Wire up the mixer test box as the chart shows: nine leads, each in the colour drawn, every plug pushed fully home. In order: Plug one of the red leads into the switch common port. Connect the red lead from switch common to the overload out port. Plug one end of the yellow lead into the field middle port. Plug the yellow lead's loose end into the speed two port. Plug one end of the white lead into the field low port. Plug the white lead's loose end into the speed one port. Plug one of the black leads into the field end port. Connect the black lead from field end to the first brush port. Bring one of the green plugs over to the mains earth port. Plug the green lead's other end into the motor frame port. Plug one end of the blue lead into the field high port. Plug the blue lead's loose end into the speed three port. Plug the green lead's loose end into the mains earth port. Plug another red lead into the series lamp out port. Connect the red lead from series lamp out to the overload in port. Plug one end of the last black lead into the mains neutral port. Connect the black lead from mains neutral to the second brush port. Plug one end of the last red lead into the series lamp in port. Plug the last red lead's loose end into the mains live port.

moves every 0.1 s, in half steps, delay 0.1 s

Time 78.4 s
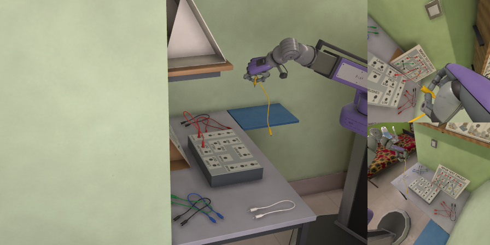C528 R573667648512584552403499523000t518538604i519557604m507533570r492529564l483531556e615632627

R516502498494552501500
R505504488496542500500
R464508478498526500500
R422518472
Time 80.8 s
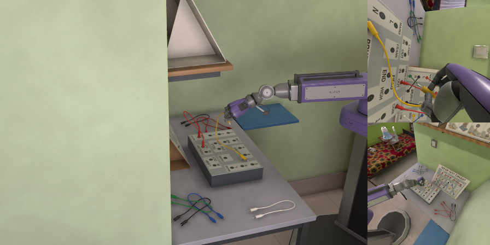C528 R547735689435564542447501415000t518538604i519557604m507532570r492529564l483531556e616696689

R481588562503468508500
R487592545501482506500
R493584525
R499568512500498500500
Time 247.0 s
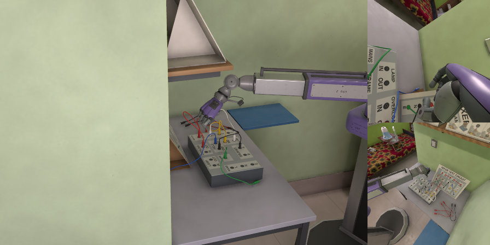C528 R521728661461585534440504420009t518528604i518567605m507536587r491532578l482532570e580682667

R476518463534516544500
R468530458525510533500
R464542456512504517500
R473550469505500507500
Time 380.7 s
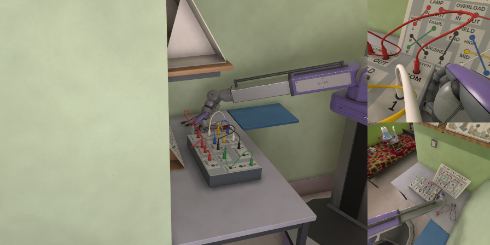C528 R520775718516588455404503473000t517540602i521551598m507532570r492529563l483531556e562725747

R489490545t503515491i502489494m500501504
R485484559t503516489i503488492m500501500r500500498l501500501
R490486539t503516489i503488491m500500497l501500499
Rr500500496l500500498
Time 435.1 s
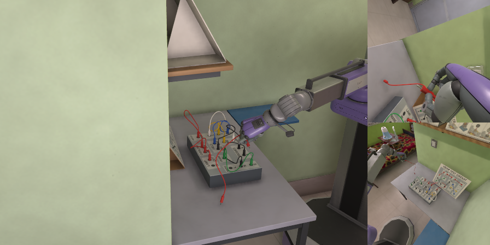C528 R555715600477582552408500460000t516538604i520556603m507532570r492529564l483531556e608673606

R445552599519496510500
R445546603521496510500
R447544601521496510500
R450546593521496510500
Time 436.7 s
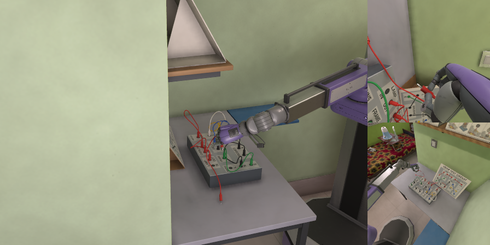C528 R537731632467566567410500456000t517537604i519557604m507532570r492529564l483531556e598693627

R492508519504500502500
R484520533506500505500
R487516529506500503500
hold
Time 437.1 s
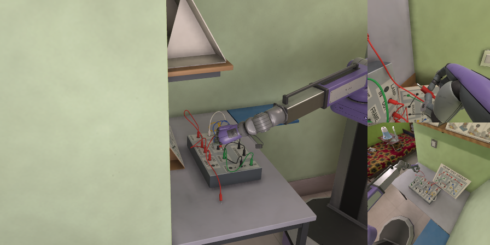C528 R535734636466564569410500456000t517537604i519557604m507532570r492529564l483531556e596697630

hold
hold
R497508512
R491518525
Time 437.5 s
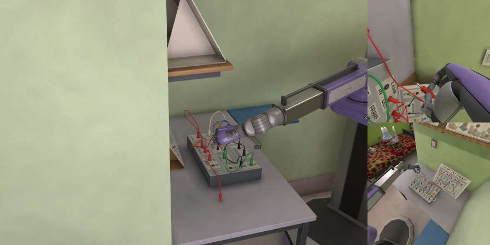C528 R534736637466563570410500456000t517537604i519557604m507532570r492529564l483531556e596697631

R486530539504498502500
R485540545506498505500
R485554545
R488562541504500502500
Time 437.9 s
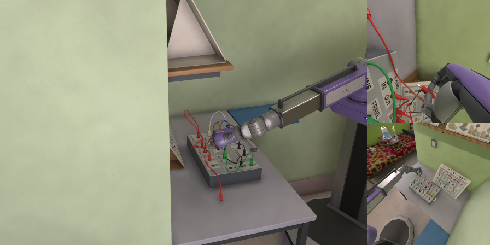C528 R531743645464561571411500455000t518537604i519557604m507532570r492529564l483531556e594706637

R489568527
R491564511
R492552501
R492540499
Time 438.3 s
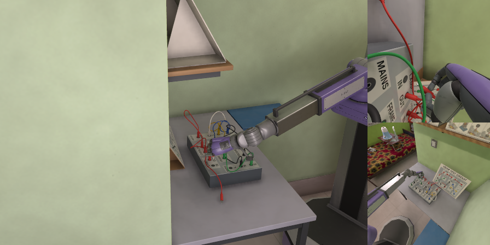C528 R529756648464560572411500455000t518537604i519557604m507532570r492529564l483531556e592718639

R494520499t501509495i502491494l500500501
hold
hold
hold
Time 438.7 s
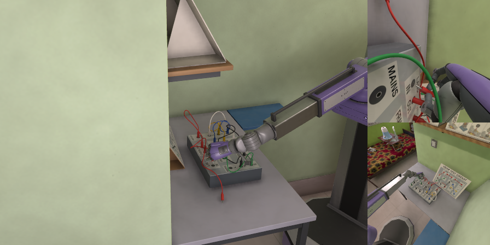C528 R528759648464560572411500455000t517537605i523556603m507532570r492529564l483531556e591720639

hold
hold
hold
hold
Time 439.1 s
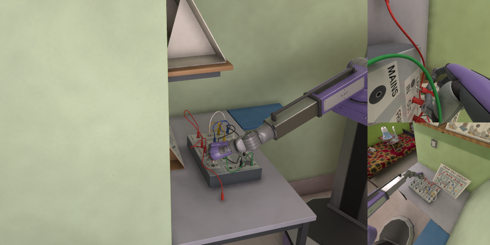C528 R528759648464560572411500455000t516537605i523556603m507532570r492529564l483531556e591720639

R502496498506500505500
R502496496511500511500
R503496494514500516500
R503496494514500516500
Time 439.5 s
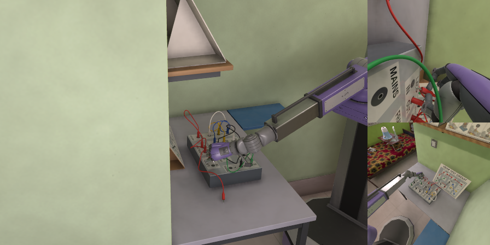C528 R528759647460553575411497455000t516537605i523556603m507532570r492529564l483531556e592723637

R503496492516500516500
R503496494515500514500
R502496496509500509500
hold
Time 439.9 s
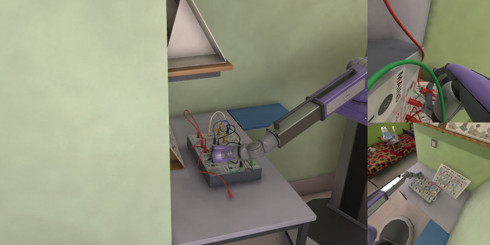C528 R528758646456542580411493455000t516537605i523556603m507532570r492529564l483531556e594728633

hold
hold
R498504504
R493510507
R493510505
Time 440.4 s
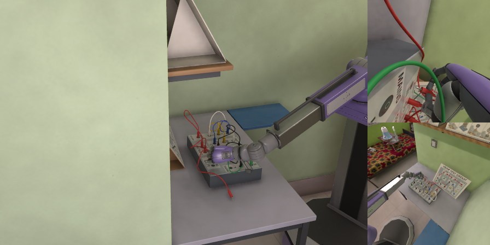C528 R527759646456542580411493455000t516537605i523556603m507532570r492529564l483531556e594729634

R498508504
R502508502
R502508502
R504504500
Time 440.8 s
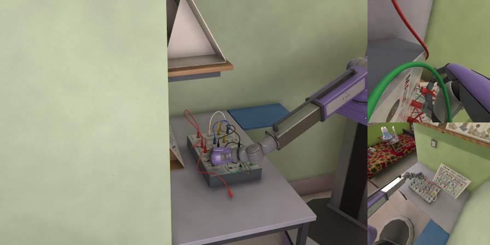C528 R527761646456541580411493455000t516537605i523555603m507532570r492529564l483531556e593731634

R506500497
R509498495t503510493i498492495
R509498495t503509494i498493496
R509500495
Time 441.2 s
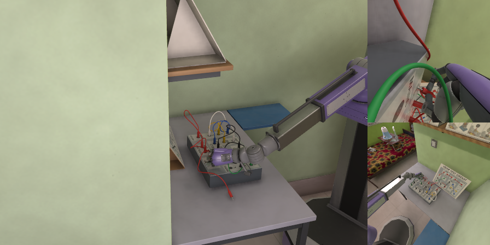C528 R528761645456542580411493455000t516537605i521556603m507532570r492529564l483531556e594731633

R509500493t503511493i500490494
R509502493t503513491i501488492
R509504493t503515490i501487491
Rt504517488i502485489
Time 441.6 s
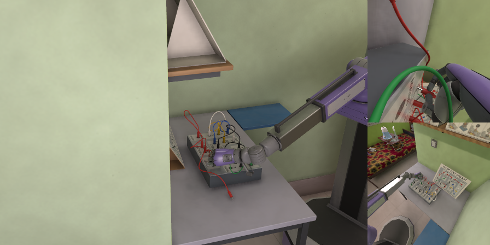C528 R530761644456542580411493454000t515537605i520556603m507532570r492529564l483531556e596731632

Rt505519487i503484488
Rt505519486i504483487
hold
hold
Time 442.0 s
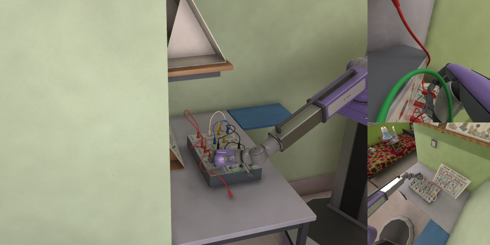C528 R530761644456542580411493454000t514537605i519556604m507532570r492529564l483531556e596731632

R500502500
R500504498
R500506498
R500508498500500500500
R500508498
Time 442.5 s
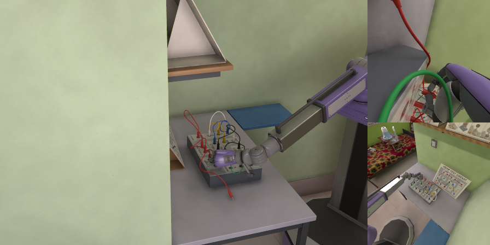C528 R530762643456542580411493454000t515537605i519556604m507532570r492529564l483531556e596732631

R500506498
R500510498
R500510498
hold
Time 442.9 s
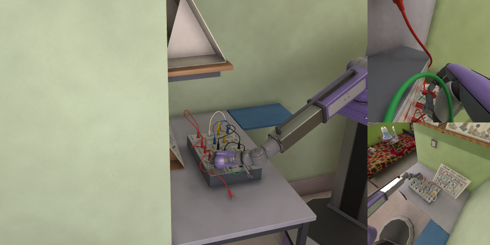C528 R531763643456541580411493454000t514537605i519556604m507532570r492529564l483531556e596733631

hold
R498504500
R498502500t505514490i503488491m500500503r499500502l501500503
R500500500t504504497i500499498m500502510r499501506l500500505
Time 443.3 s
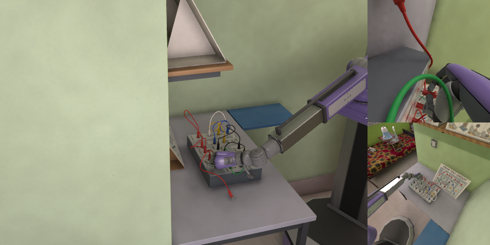C528 R531763643456541580411493454000t514537605i519556604m507532570r492528564l483531557e596733631

R500500502t503495500i499507501m499503511r499502513l499501512
R498500504t503493501i499508501m499503512l500501508
R497498508t502492502i499508501r500502506l500501504
R497496508t501497499i500503500m500501505r500501502l500501505
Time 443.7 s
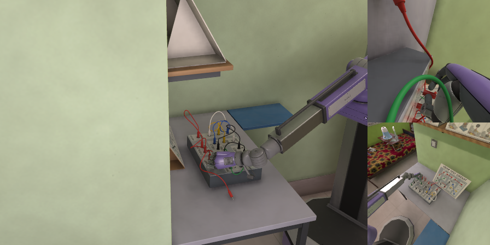C528 R530763643456541580411493454004t517531605i518564605m506535584r491531577l482532567e596733631

R497496508m500501502l500501504
R497496508
R499496510
hold
